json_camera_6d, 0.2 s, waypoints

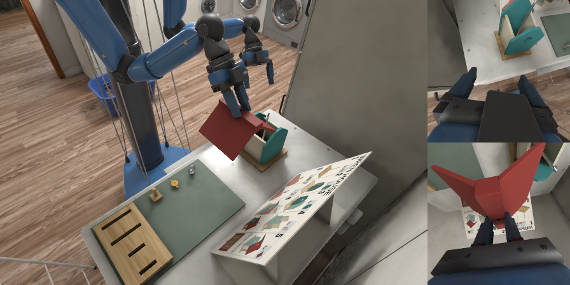R 76 -91 707, 39 88 27, 76 -47 45, 27. L 182 -236 1013, 18 97 15, -95 21 -21, 94. Base. Camera 1605, 2 -68 -74
{"right": {"position": [0.076, -0.091, 0.707], "rotation": [-0.523, -0.030, 0.852, 0.760, -0.469, 0.450], "gripper": 0.027}, "left": {"position": [0.182, -0.236, 1.013], "rotation": [0.237, 0.103, -0.966, -0.955, 0.208, -0.212], "gripper": 0.094}, "base": [0.000, 0.000, 0.000]}

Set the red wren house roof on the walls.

{"right": {"position": [0.121, -0.128, 0.725], "rotation": [-0.523, -0.029, 0.852, 0.758, -0.473, 0.449], "gripper": 0.000}, "left": {"position": [0.182, -0.236, 1.014], "rotation": [0.237, 0.103, -0.966, -0.955, 0.207, -0.212], "gripper": 0.094}, "base": [0.000, 0.000, 0.000]}
